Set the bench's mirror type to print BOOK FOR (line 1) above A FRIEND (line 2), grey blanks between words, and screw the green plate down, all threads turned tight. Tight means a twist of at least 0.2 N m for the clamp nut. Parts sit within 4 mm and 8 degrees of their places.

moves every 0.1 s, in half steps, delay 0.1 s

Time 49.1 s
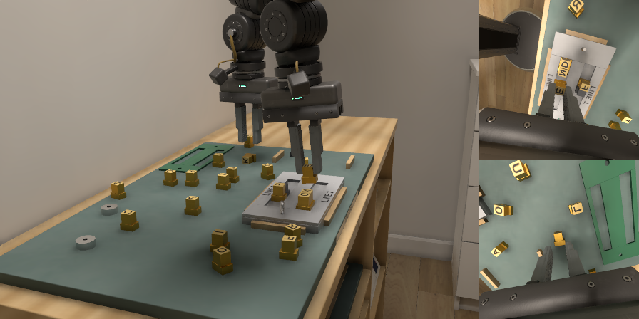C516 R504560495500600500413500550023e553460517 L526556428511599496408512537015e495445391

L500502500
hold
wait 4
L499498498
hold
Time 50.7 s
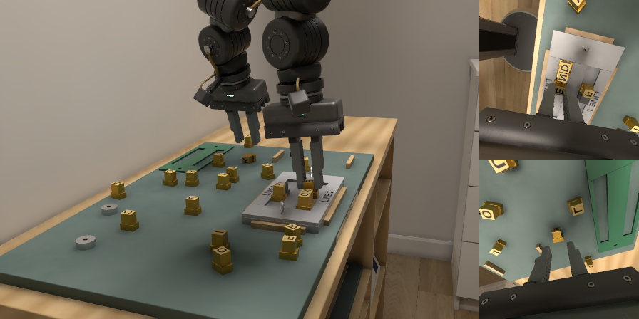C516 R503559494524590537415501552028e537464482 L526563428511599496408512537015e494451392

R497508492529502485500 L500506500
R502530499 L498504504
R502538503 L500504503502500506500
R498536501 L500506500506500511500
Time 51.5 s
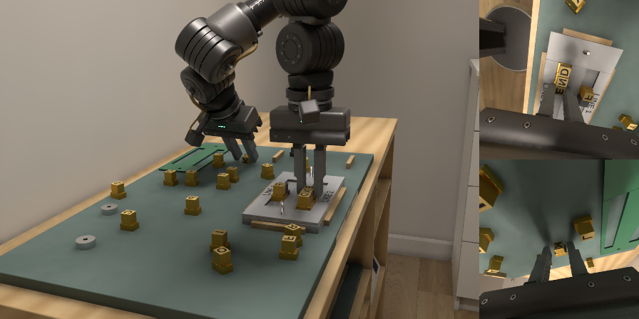C516 R503568492530583548415500553028e534479467 L526564427501600501407500537015e496451395

L502502499500500500508
hold
hold
L500500500
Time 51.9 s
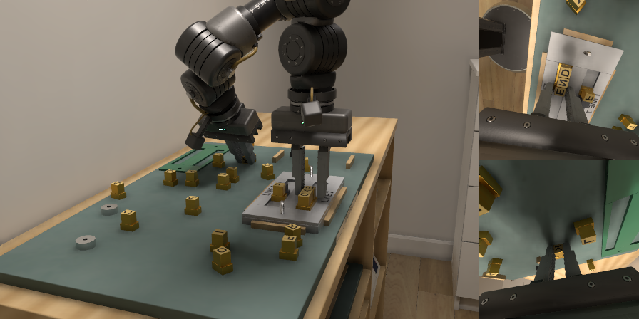C516 R503569492530583548415500553015e534480467 L526564427500600501407500537023e496451395

hold
R500496500 L500496500
R500476500 L500474500
R500456500 L500454500
R502448499 L502464499
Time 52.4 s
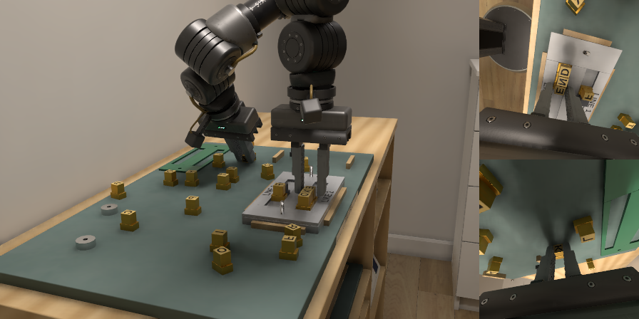C516 R503567493530582548415500553015e534478468 L526562427501600501407500537023e496449394

R502452499
R500470500
hold
hold
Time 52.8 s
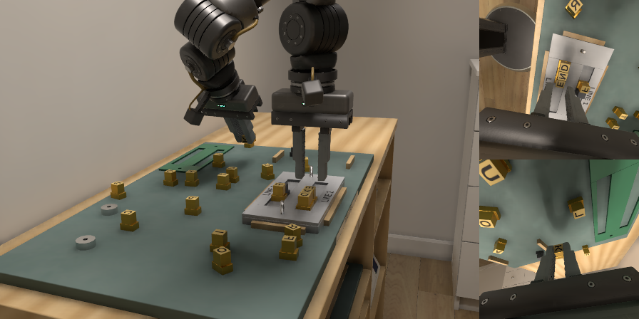C516 R503558493530583548415500553015e535471469 L526558427500600501407500537023e497445393

hold
hold
hold
R502504503478500514500 L492496493500478500500e501492494
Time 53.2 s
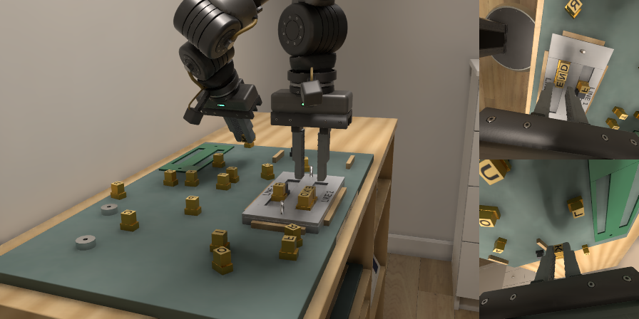C516 R503558493530583548415500553015e535471469 L526558427500600501407500537023e497445393

R502506503453500528500 L483494485500454500500
R500500503441500535500 L477492480500432500500
R501500502440500536500 L472494473500418500500
R499496498440500536500 L467494467499410498500
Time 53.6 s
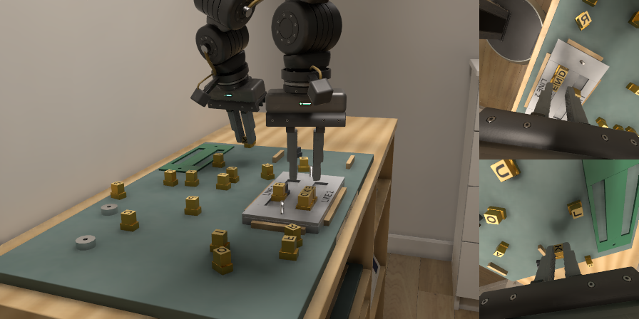C516 R503559493515596524415500553015e541461496 L523557424500600501400500507023e495444389

R498492494441500535500 L465496464499408498500e483496458
R500492497441500535500 L464498467500408500500
R501492502440500536500 L467498470498408501500
R502490503439502536500 L469500469498408501500
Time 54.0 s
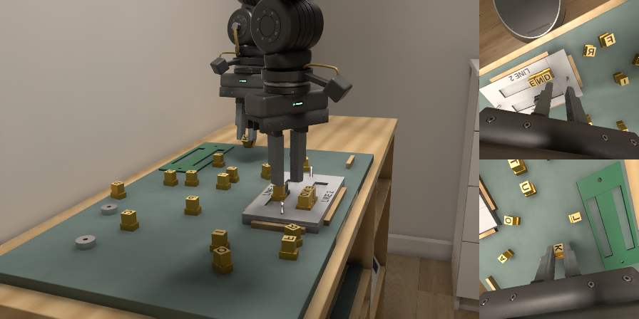C516 R503558492490598482415501552015e562464528 L515556417500600501418501442023e490444379

R501486502442502536500 L466502468500408500500
R501484502442500536500 L465502467500408500500e475522444
R502490503445500534500 L466502465500410500500
R501516504466500521500 L467504467500410500500
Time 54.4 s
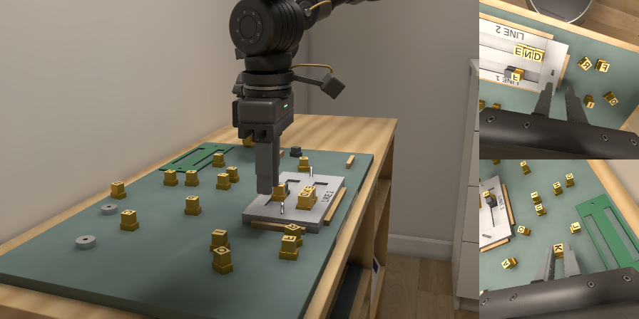C516 R503556493466575444415500552015e584479547 L508556410500600500475500403023e485447368

R501544504 L467506470500410500500
R500548500 L465508467500408500500
R499536498 L466508465500408500500e492510460
R502522499 L467508467500408500500e494508462
